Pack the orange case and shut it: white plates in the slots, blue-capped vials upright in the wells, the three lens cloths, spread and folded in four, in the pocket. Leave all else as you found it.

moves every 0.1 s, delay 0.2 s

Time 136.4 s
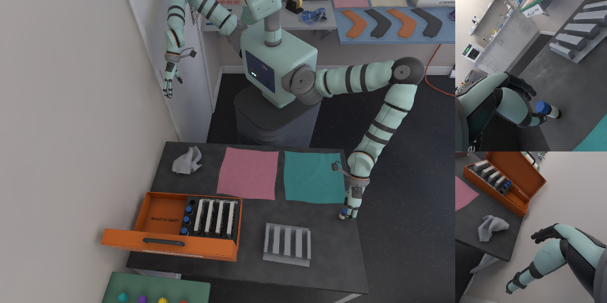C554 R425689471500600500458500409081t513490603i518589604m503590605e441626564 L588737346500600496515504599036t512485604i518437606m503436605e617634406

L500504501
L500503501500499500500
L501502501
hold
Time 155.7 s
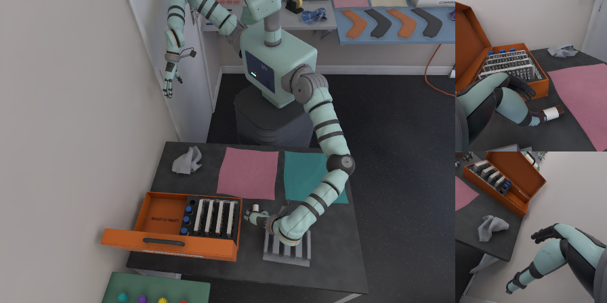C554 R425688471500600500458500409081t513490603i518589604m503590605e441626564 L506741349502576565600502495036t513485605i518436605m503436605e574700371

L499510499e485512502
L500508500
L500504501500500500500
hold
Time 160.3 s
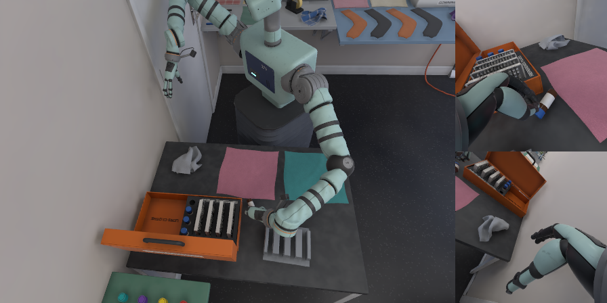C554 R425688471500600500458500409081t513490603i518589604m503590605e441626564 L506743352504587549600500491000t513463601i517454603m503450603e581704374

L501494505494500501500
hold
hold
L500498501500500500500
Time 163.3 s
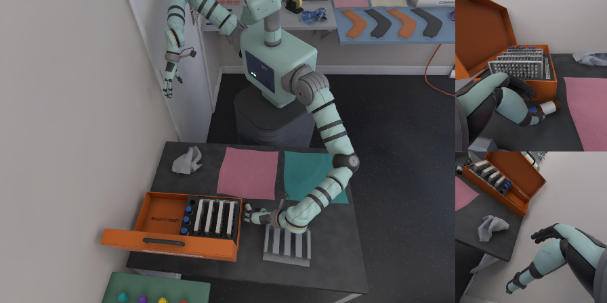C554 R425688471500600500458500409081t513490603i518589604m503590605e441626564 L502747352471573562593507535030t512482604i518440605m503439605e589712382

L500504502
L500503502
L500504502
L500504502
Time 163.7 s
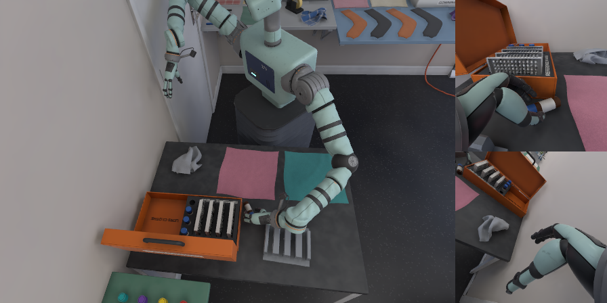C554 R425688471500600500458500409081t513490603i518589604m503590605e441626564 L502750352470573562593507536030t512482604i518440605m503439605e589713382

L500503502499500500500
L500502501
hold
L500499502
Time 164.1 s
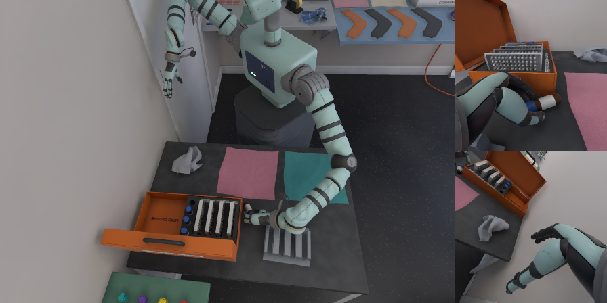C554 R425688471500600500458500409081t513490603i518589604m503590605e441626564 L502752353470573561593507536030t512482604i518440605m503439605e589714383

hold
hold
hold
Lt501496501i500504500m500505500
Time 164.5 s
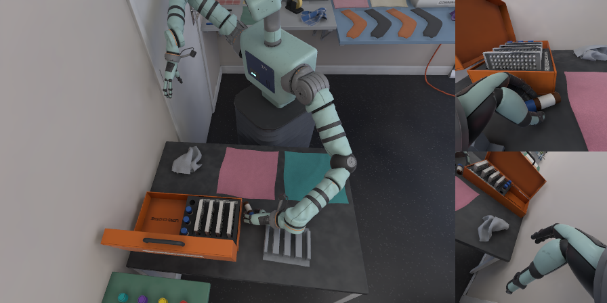C554 R425688471500600500458500409081t513490603i518589604m503590605e441626564 L502753353470573561593507536030t512482604i518440605m503439605e589714383

hold
Lt500496500i500505500m500505500
Lt500495500i500505500m500505500
Lt500495500i500505500m500504500
hold
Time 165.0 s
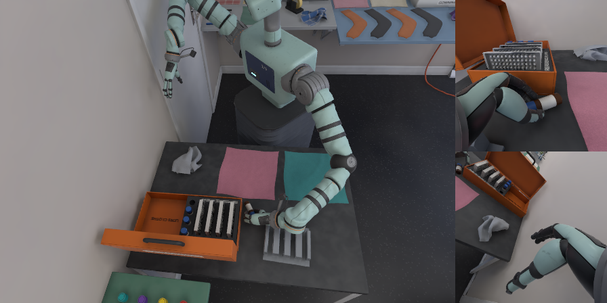C554 R425688471500600500458500409081t513490603i518589604m503590605e441626564 L502753353470573561593507536020t513478605i518445605m503445605e589714383

Lt500497499i499501499m500501499
Lt501493498i499503499m500502499
Lt501492497
Lt500491498i500505499m500504499
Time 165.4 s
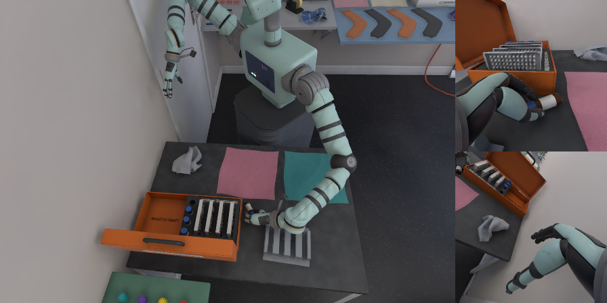C554 R425688471500600500458500409081t513490603i518589604m503590605e441626564 L502752353470573561593507536018t513476605i518447605m503446605e589714383

Lt500492498i500506499
Lt500493498m501505498
hold
hold
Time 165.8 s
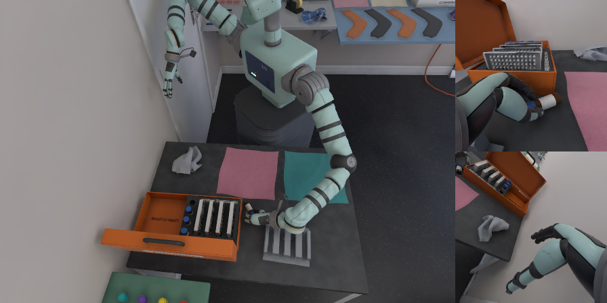C554 R425688471500600500458500409081t513490603i518589604m503590605e441626564 L502752353470573561593507536017t513476604i518447605m503446606e589714383

L502497501
L504496501
L505496501
L506495501
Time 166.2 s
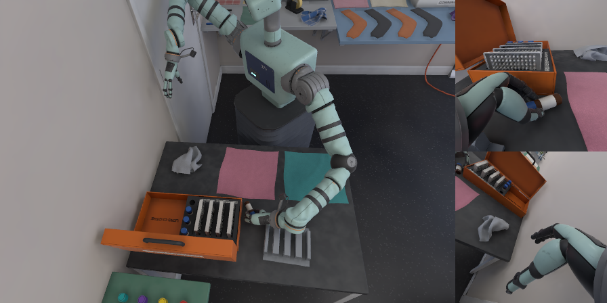C554 R425688471500600500458500409081t513490603i518589604m503590605e441626564 L503752353470573561593507536017t513476604i518448605m504447605e589714383

L506494501
L506494501
L505494501
L504495501
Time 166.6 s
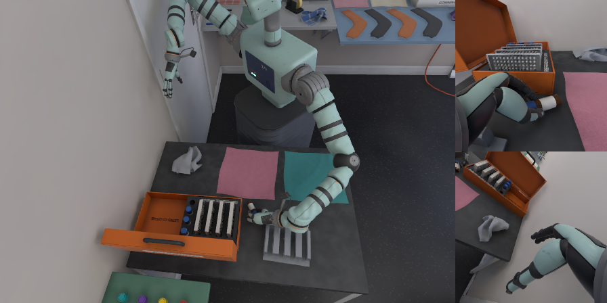C554 R425688471500600500458500409081t513490603i518589604m503590605e441626564 L505750353470573561593507536017t513476604i518448605m504447605e592713383

L504496501
L503496501
hold
hold
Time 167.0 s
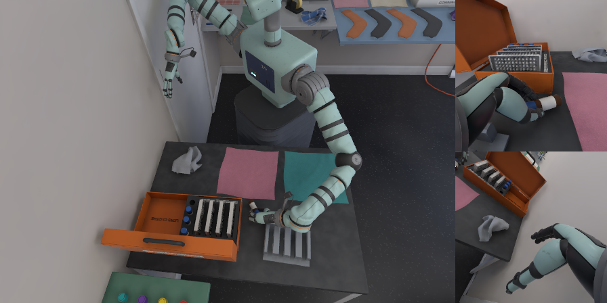C554 R425688471500600500458500409081t513490603i518589604m503590605e441626564 L506749353470573561593507536017t513476604i518448605m504447605e593712384

hold
L500497501497500499500t500491498m500503499
L500496502494501498500
L500494504490501497500
L500494504487501496500
